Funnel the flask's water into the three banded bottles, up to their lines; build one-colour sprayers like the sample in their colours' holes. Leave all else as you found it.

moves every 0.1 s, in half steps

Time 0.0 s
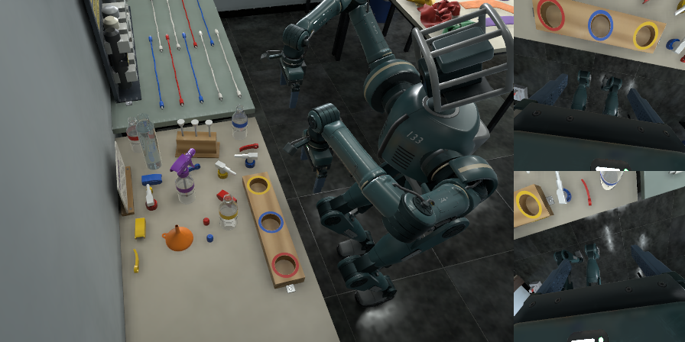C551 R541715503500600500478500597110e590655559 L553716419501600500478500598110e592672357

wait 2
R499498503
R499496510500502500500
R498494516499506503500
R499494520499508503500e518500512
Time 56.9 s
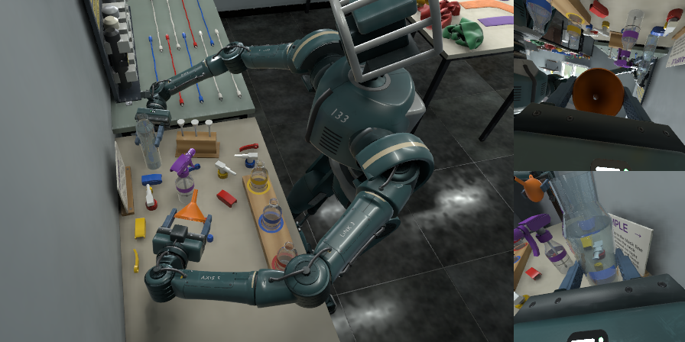C551 R424741465492521403400500508055e496696528 L473711380516527595402499517080e537681325

hold
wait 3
R500472500 L497498507499500513504
R500440500 L495496518496500529500
R498410501e506448542 L491490533491500554500
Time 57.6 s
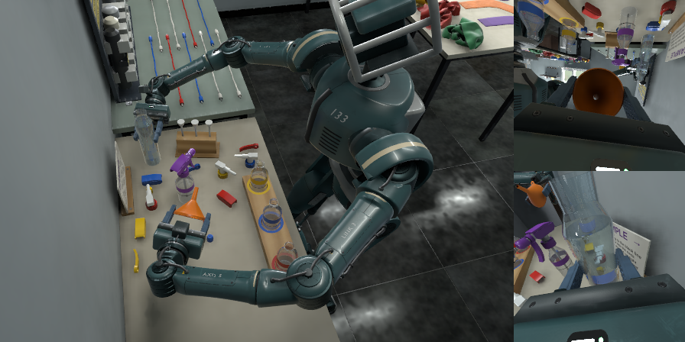C551 R424736465492522403400500508055e497693532 L473711382514530595402489517079e538681324

R500400500 L486488543485502575504
R500396500 L483486550478504587500
R500400500 L481484551473508590500e519480482
R500406500 L481484554469512590500e509472489
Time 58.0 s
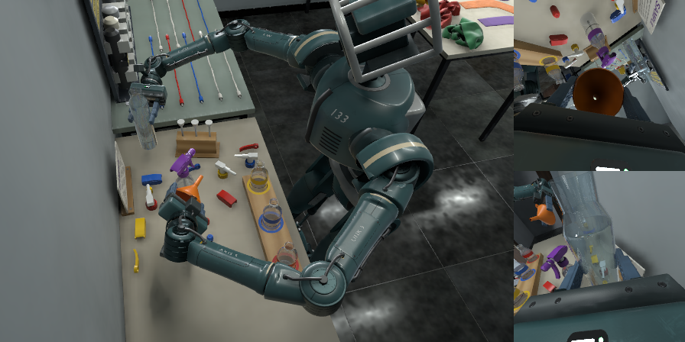C551 R424713466492522403400500508055e498682539 L469708394490548587431434529079e543677319

R500416500 L480484552464516587500
R500432500 L481484551459518583500
R500446500 L481482551453520582500
R500462500497500499500 L481482551448524578500
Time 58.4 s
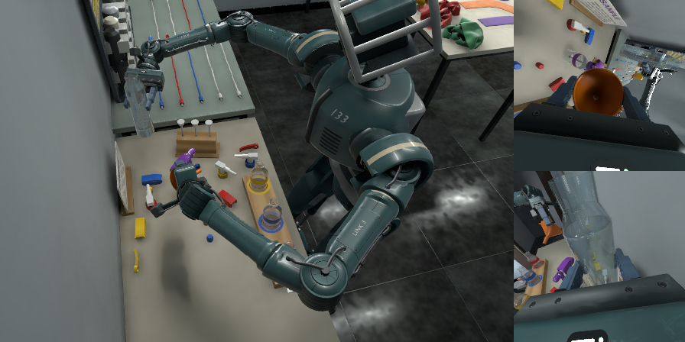C551 R424701465492522403400500508055e500676542 L465705403470560574478420556079e542670320

R500476500 L483482550444526571500e470432527
L483482550439528567500e467422537
L485482549435530565500e463422549
R502498499 L485484546434530556500
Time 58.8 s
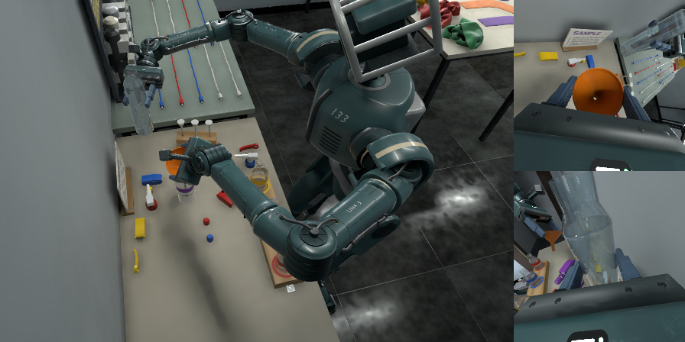C551 R424698466492521403400500508055e500675542 L461701414451569553527455585079e535655328

L485482542436528548500
L487486531450520536500
L492490520468512521500
L497496507485506510500
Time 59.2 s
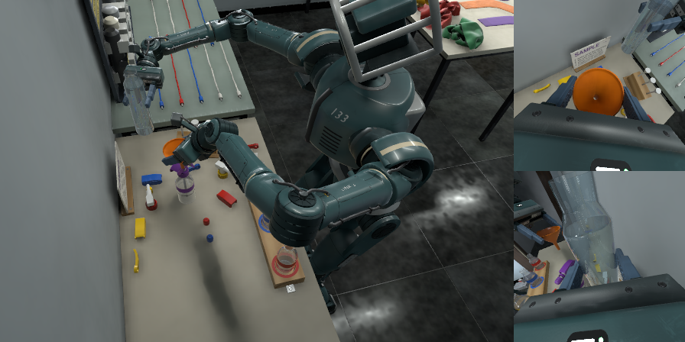C551 R424698465492521403400500508055e500675542 L458698422438571535548499588079e528645339

hold
hold
hold
hold
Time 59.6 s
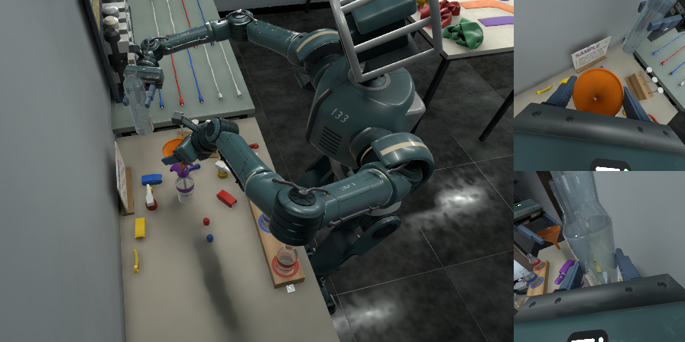C551 R424698465492521403400500508055e500675542 L458698421438571534549500587079e528645339

hold
B497500500
B488499500
B475497500
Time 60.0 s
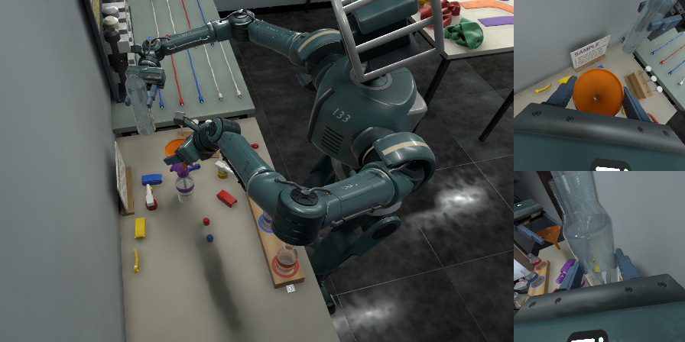C551 R427698466492521403400500508055e502675543 L460699422438571535549500587079e530645340

B462495501
R505494504 B452494501
B444494501
B439493501
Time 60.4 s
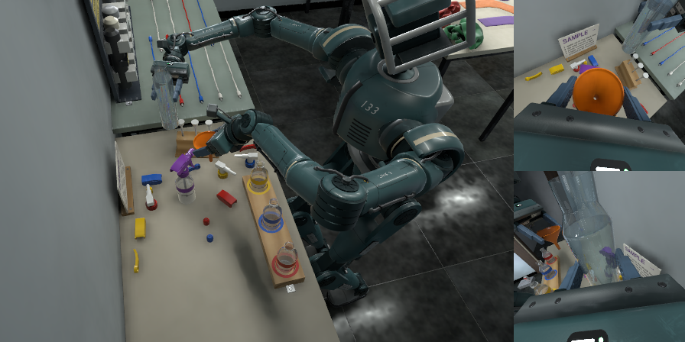C551 R447698474492521403400500508055e519675550 L481699430438571534548500588079e548645347

B437493501
B437492501
B440493501
B445494501
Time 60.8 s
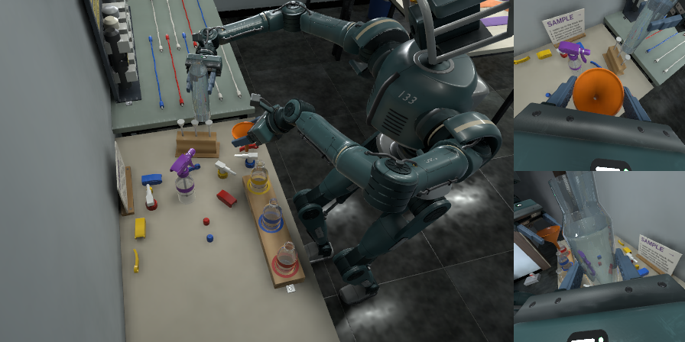C551 R472698484493521402400500508055e544675560 L506698440438570534548500588079e574645357

B454495501
B464496501
B477497500
L497502499 B489498500
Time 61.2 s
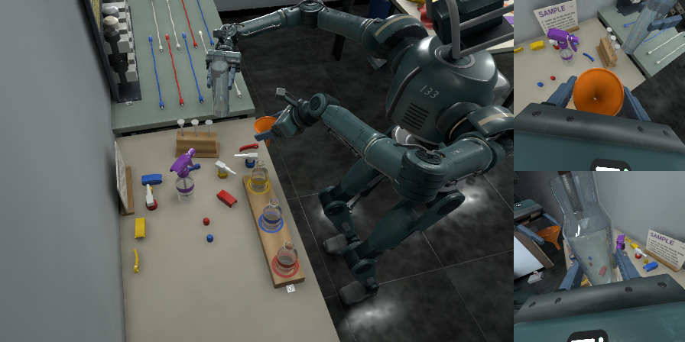C551 R485698489493521402400500507055e559675566 L519698446438570534548500588079e589645363

hold
hold
hold
hold
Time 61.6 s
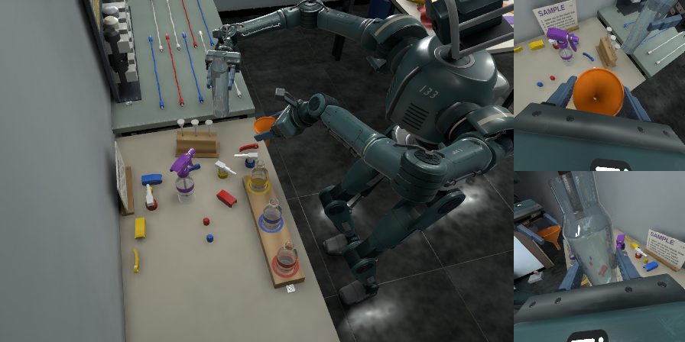C551 R484698489493521402400500507055e559675566 L518698445438571534548500588079e589645364

hold
hold
R503502483509500506500 L498512501
R509506463520498516500 L494528502
